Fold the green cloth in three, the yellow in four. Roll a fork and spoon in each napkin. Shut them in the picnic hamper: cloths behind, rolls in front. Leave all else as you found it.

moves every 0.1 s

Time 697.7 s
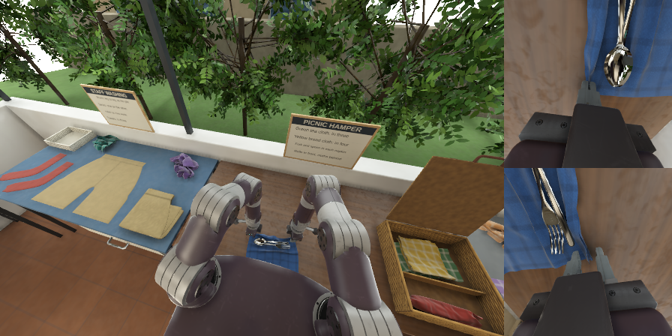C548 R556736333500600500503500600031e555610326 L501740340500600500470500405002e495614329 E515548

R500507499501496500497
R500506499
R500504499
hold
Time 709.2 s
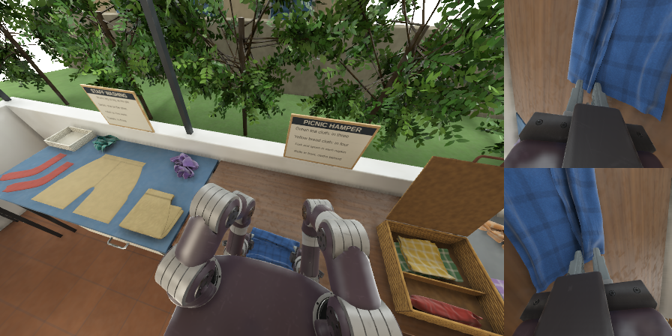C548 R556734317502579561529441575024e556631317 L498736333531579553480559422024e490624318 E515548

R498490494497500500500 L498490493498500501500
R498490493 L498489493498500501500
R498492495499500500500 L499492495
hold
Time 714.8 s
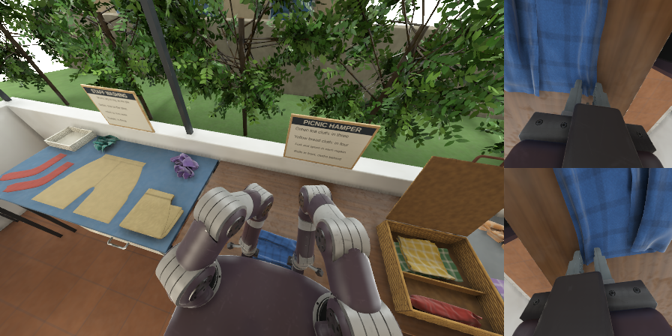C548 R552739297500600500530500596024e551618322 L496740311500600500470500404024e503614318 E515548

L500499499
hold
L500499499
hold
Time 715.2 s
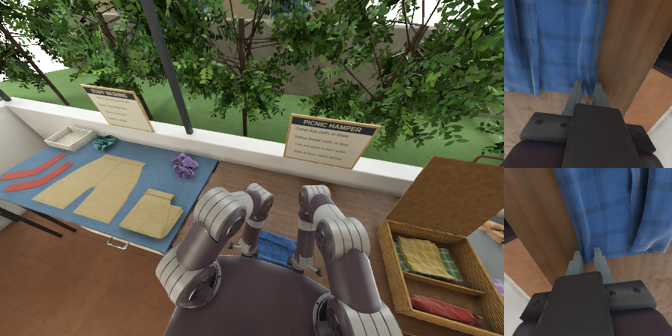C548 R552739297500600500530500596024e551618322 L496740311500600500470500404024e503614318 E515548

hold
hold
R500500499500500500496 L499500499500500500496
hold
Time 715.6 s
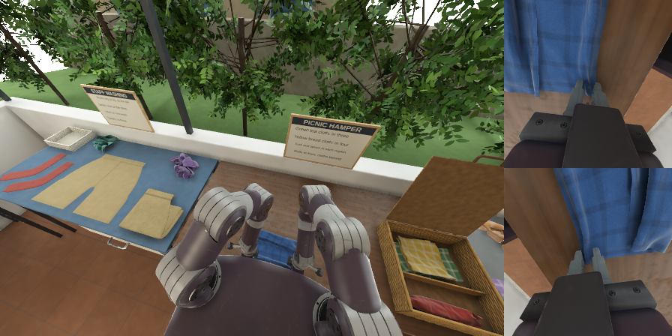C548 R552739297500600500530500596020e551618322 L496740310500600500470500405020e503614318 E515548

L500500500
hold
R500500499500500500496 L500500499500500500496
hold
hold
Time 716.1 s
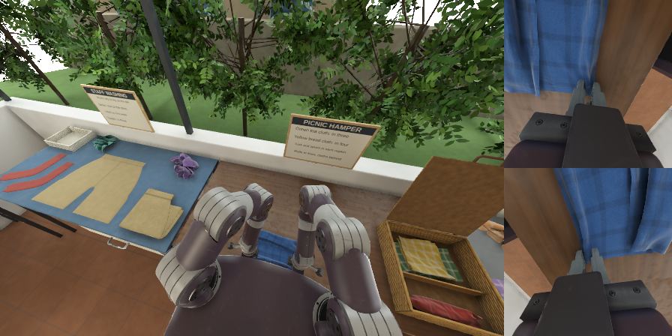C548 R552739297500600500530500596016e551618322 L496740310500600500470500405016e503614318 E515548

hold
R499500499500500500496 L499500499500500500496
hold
hold
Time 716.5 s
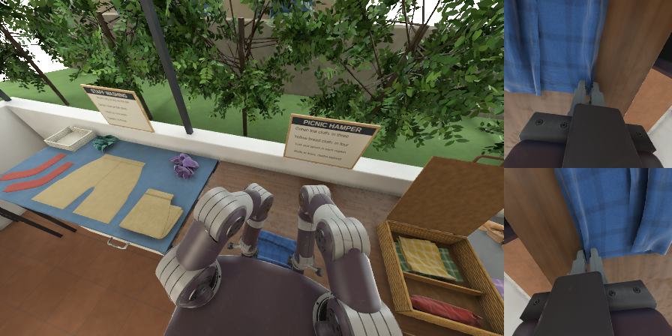C548 R552739297500600500530500596012e551618322 L496740310500600500470500405012e503614318 E515548

R500500500
R500500500500500500494 L500500500500500500494
R500500500501500500494 L500500500500500500494
L500500499500500500495
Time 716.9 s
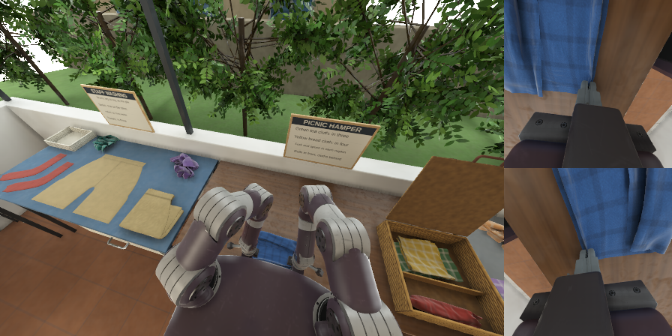C548 R552739297500600500529500596003e551618322 L496740310500600499470499405002e503614318 E515548

R500501499500500500495
hold
hold
hold
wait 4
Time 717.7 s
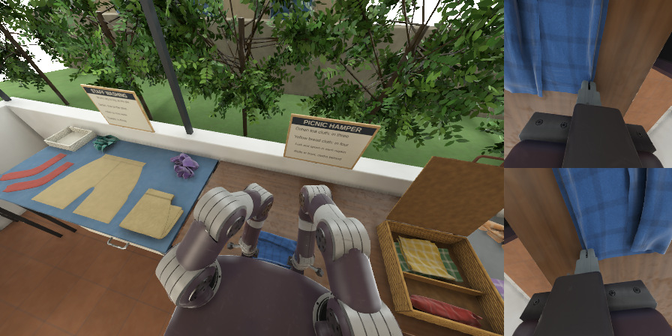C548 R552739297500600500530500596002e551618322 L496740310500600499470499405002e503614318 E515548

hold
hold
R500498500 L500498500
R500495500 L500495501
R500490501500500499500 L500491502501500500500
